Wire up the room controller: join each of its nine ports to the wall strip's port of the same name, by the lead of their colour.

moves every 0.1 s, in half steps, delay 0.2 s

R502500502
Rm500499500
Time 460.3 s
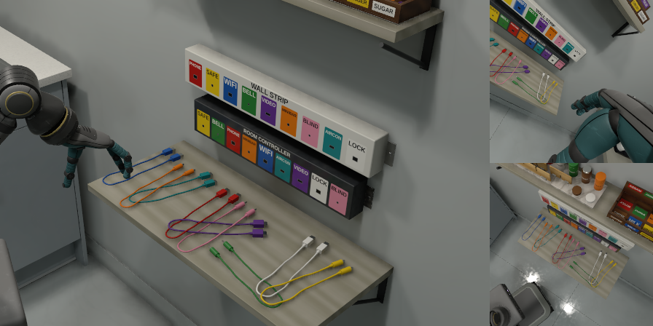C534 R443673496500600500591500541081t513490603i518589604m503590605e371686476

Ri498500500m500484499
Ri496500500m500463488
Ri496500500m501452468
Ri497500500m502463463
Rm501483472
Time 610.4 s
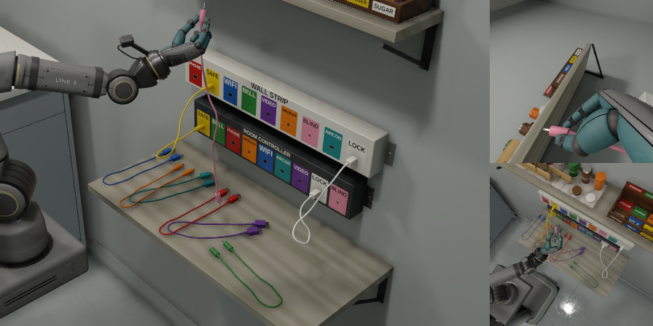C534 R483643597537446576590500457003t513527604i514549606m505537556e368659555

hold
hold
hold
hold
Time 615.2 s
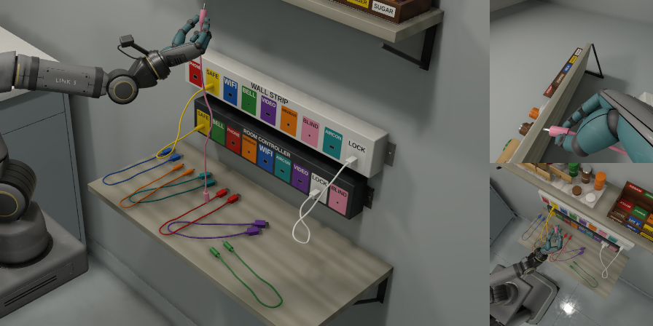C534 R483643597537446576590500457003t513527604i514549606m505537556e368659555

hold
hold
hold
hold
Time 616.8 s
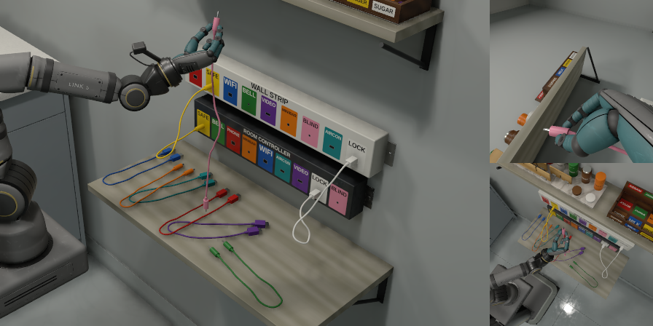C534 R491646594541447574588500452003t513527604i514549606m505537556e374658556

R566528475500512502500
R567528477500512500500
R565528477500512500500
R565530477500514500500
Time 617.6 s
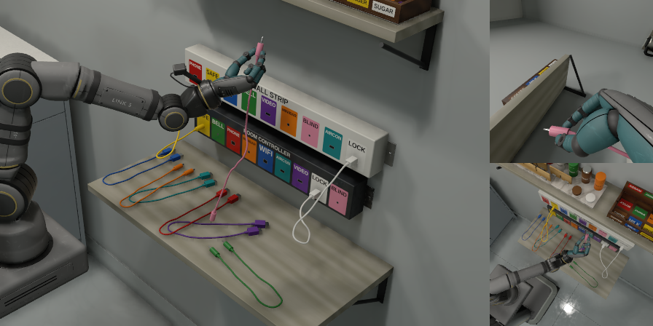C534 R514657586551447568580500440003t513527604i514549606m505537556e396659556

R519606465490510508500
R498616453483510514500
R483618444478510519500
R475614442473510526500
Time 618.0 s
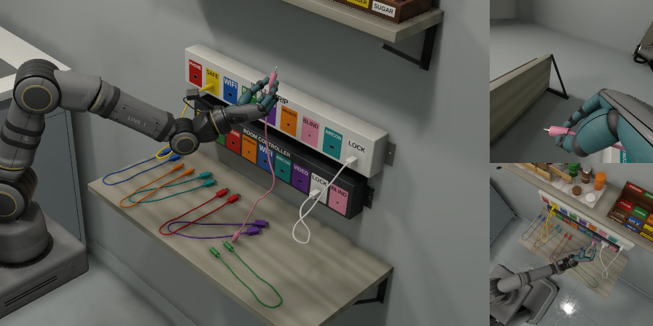C534 R520673580557452566576500435003t513527604i514549606m505537556e406662555

R475612442468508532500t500507498i501493498
R480610447463508537500t500508498i501492498m500500499
R487608452460506540500t500509497i501490497m500500498
R502606463456504543500t501510497
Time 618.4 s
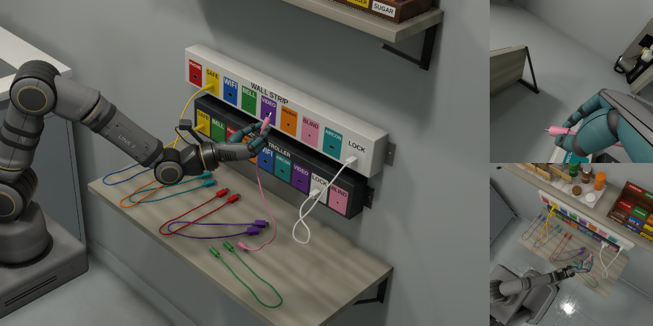C534 R516694570567473569572500431003t513527604i514549606m505537556e405662554

R515604476455502545500t501511497i502488496m500500498
R537600492455502547500t501512497
R557594510457500544500
R577586526460500542500m500500499
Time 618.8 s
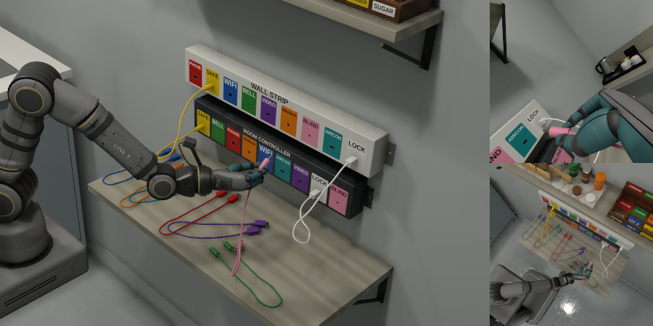C534 R517714564571510570570500429003t513528604i513548606m506538554e405662552

R592580535465500536500
R599578541472500531500
R603578541479500523500
R600576535483502516500
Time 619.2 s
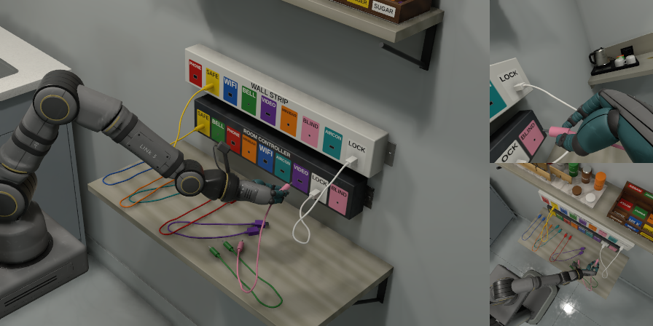C534 R531731568564543563570500429002t513528605i514548606m506538553e416667554

R590574529488502511500
R573562523493500506500
R554548515497500503500
R530528508
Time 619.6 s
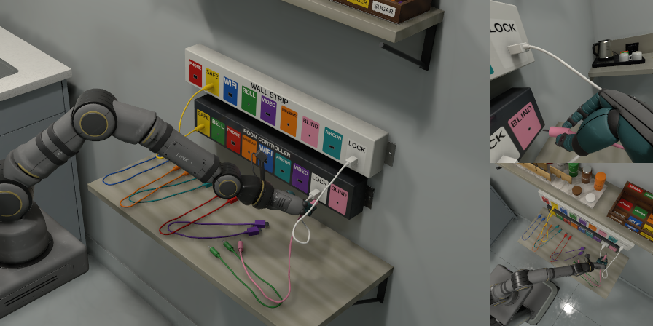C534 R548745573559556558570500429002t513528605i514548606m506538553e431680561

R513512503t502510497i501489496
Rt502506498i501493497
Rt502505498i501494498m500500501
Rm500500502
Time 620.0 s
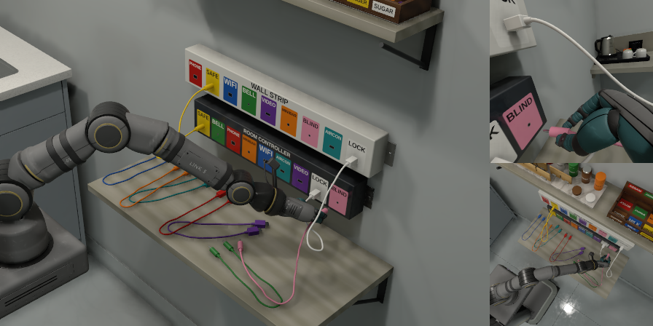C534 R553750575558557558570500429003t513528605i513548606m506538553e437688563

hold
R505498505500502500500m500500502
R513498511502502498500
R520498518502504498500
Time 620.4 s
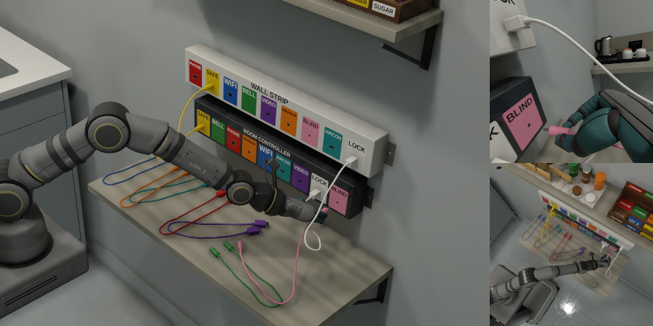C534 R553750575559557558570500429003t514527604i513549606m506538555e437688563

R523500520502504498500
R518498518502504498500
R514498515
R513498513
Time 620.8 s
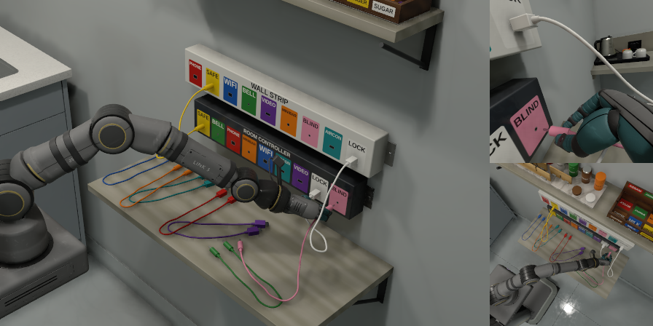C534 R556750578561556557569500427003t514527604i513549606m506538555e438691566

R515500513
R513498511
hold
Rt501506499i501493498
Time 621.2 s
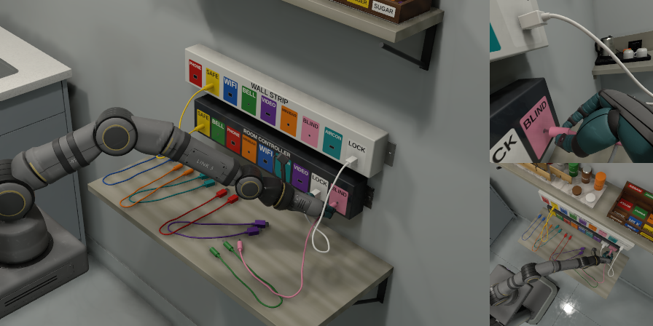C534 R559750580561555557568500427003t514527604i513549606m506538555e439695569

R503500503t501507498i501492497
Rt501509498i501491497m500500499
Rt501510497i501490496m500500498
Rt502512497i502488496
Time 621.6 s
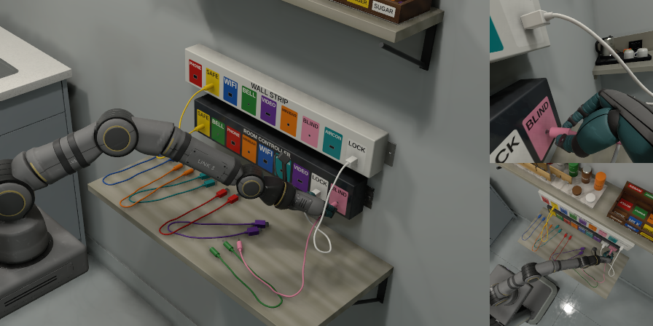C534 R559750580561555557568500427003t513527604i513548606m506538555e440695570

R503500505t503518494i503482493
R504500509500500502500t504521492i504480491
R507500515i503479490m500500499
R508502519502500502500
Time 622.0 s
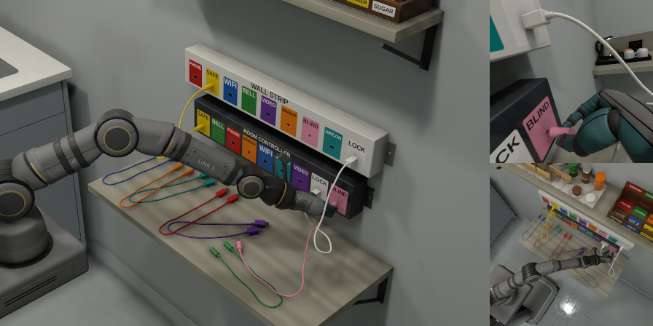C534 R560750580562555557568500427002t512529604i516548606m506538554e440696570

R508502519
R510502518
R510502516
hold
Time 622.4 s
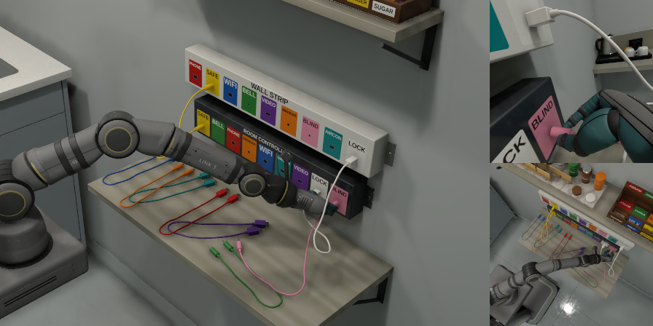C534 R560750582561555557568501426002t512529604i513548606m506538553e440697571

hold
R505504511500498502500
hold
Rt505519493i504480492
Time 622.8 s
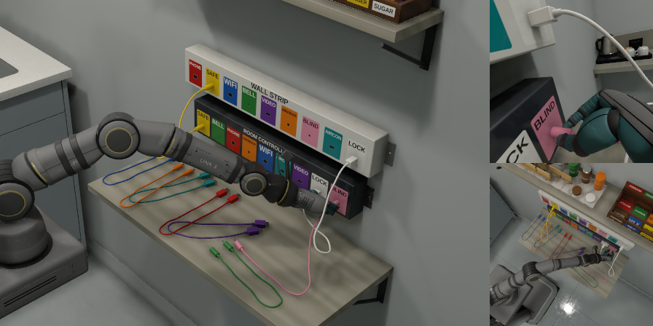C534 R561750582561555557568501426002t512529604i513548606m506538553e440698571

R504502507t503509497i502490497
R500500502t500499500i500499500
R498500500i500501500
Rt500498500i500501499
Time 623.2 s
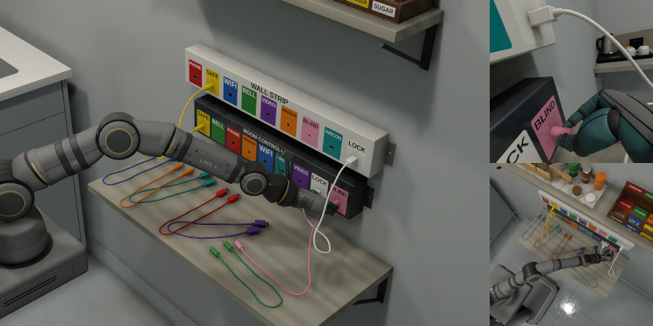C534 R561750583561555557568502427002t512528604i513549606m506538553e440698571

Rt500498500i500502499
R500500500t500497500i500502499
Rt501493500i500509499m500500502
Rt501494500i499509500m500499506
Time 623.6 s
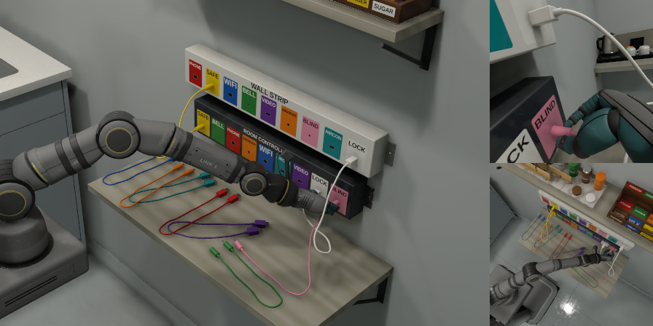C534 R560750583560555557568502427006t511526604i513552605m506538553e440697570

R493488495t501496500i500506500m500499504
R481474490i500501500m500500505
R457460481500498498500i500499500m500500505
R424454472500494500500
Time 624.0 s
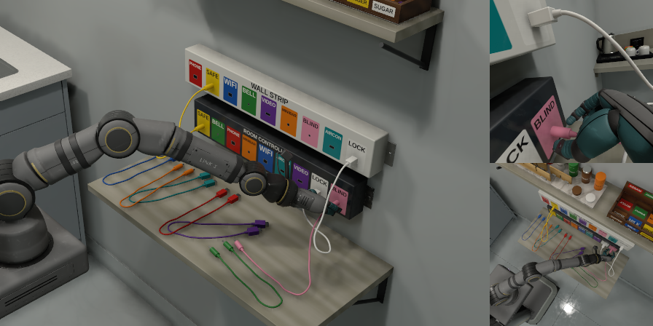C534 R560749582560555557568502427015t512520604i513560605m506537557e440697570

R394464466500484500500m500500502
R375476464500470500500m500500501
R381494471500456500500e441438353
R399506479500444500500e455480336
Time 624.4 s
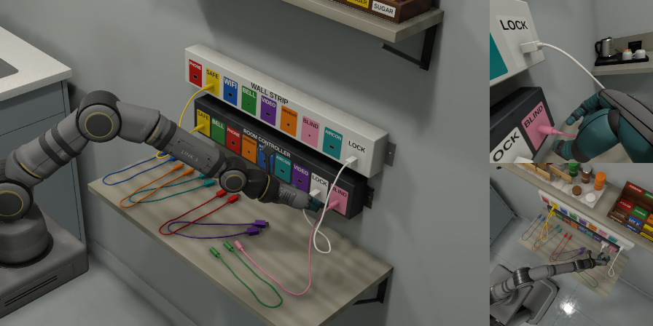C534 R546743577558555560572501430015t512520604i513559605m506537562e433682563

R423518484502442500500
R447518485502450498500t501506499i501494499
R468512485503460497500t501500500i500499500e485570358
R479512486503466495500t501507499i501493499m500500499e489566396
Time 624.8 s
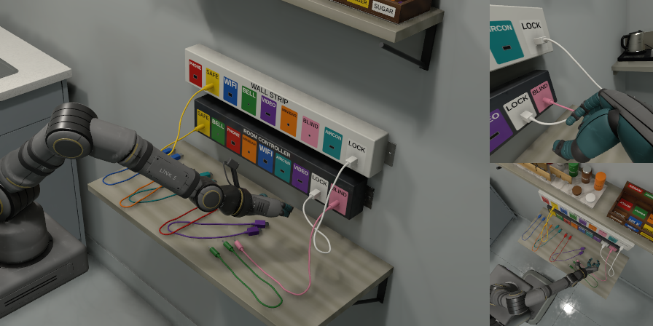C534 R528745573536555575590502455015t512520604i513559605m506536562e424676538

R484516483503468497500t500499501i500501501m499500500e499540449
R480532486502458498500t500504499i500496499
R473550488502444500500t499497501i499503501m500500501
R471566488500434502500
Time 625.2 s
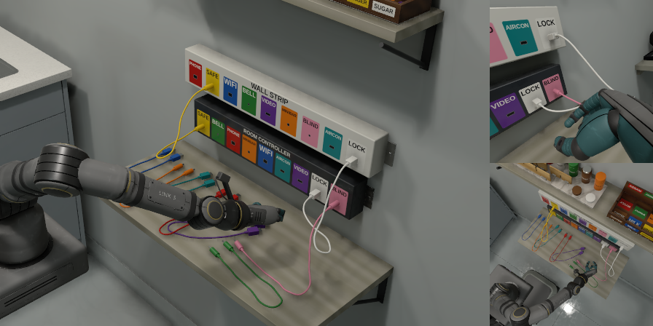C534 R524747571521553582597500476009t513524604i513555605m505536562e423686519

R471576490502430502500
R475582497502430502500t500499500i500501500
R478584503502434502500
R481576508500446502500e552608521
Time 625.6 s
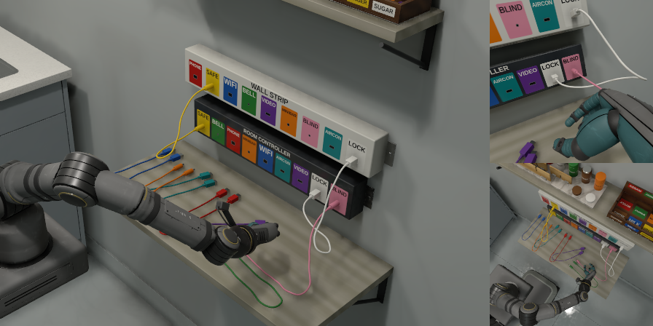C534 R518758569488552584599500514012t513522605i513557606m506536562e430693521

R486562509500458500500
R492538508500474500500
R497518505
hold
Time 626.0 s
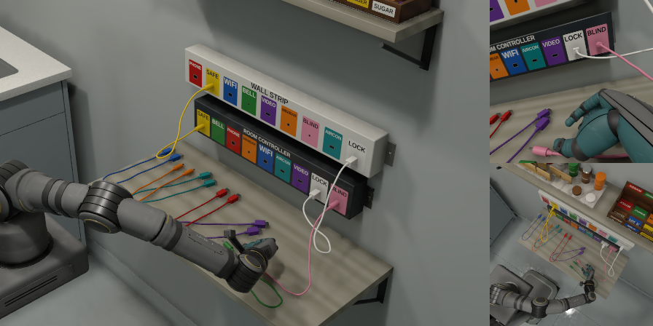C534 R514771570461551576589500545012t513522604i513557605m506536562e440711525

hold
hold
hold
hold
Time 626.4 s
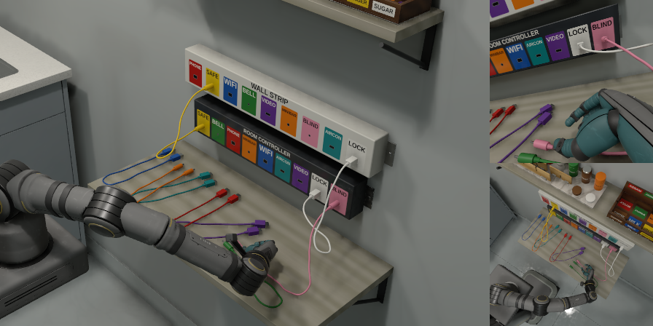C534 R514773570459551575588500548012t513522604i513557605m506536562e441715527

hold
R500498502
hold
hold
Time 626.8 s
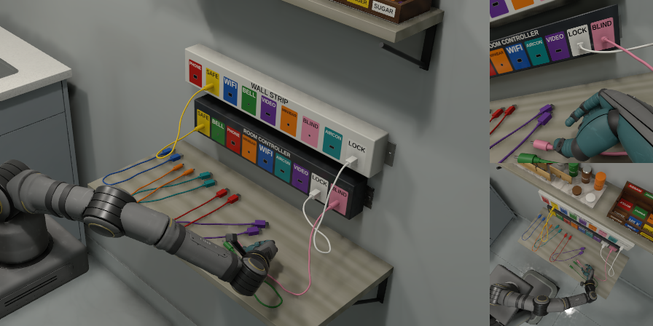C534 R514773570459551575588500548012t513522604i513557605m506536562e441715527

R496502509500502500500
R492508520500506498500
R485514534498510498500
R479520546495512497500
